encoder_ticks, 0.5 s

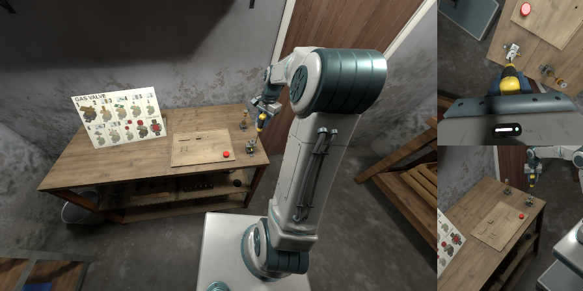R joints 1 21 -2 97 0 62 -135, 557 -18 222, 0 0 -100, 73 68 0, 32. Torso joints 525. Camera 0 155 692, 64 4 -77, 7 -100 0
2057,2287,2030,3152,2053,2754,510,32,525

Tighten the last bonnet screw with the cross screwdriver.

1966,2291,1911,3161,2105,2748,1175,23,524
